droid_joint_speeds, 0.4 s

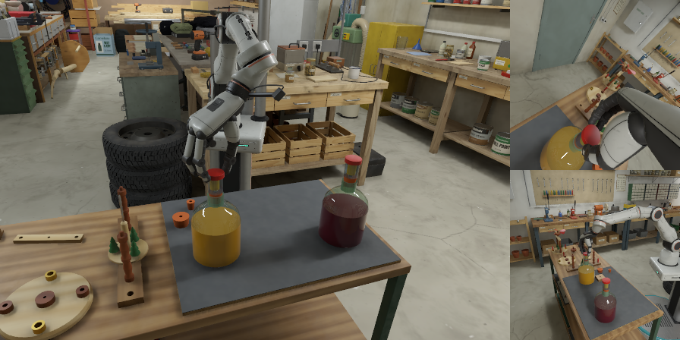R joints -17 37 64 -59 81 55, 787 103 281, 0 0 -100, 64 -77 0, 40, tips 21 36 177, 34 97 178, 9 96 178, -14 58 82, -31 58 74. Torso joints 507. Base. Camera 1564 261 690, -89 -6 -46, -9 100 3

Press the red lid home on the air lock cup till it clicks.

[0.00, 0.01, -0.01, 0.00, 0.00, -0.01, 0.66, -0.002, -0.018, 0.002, 0.001, 0.016, 0.001, 0.000, 0.016, 0.002, 0.000, 0.000, 0.000, -0.001, -0.002, 0.004, 0.000, 0.000, 0.000, 0.000]
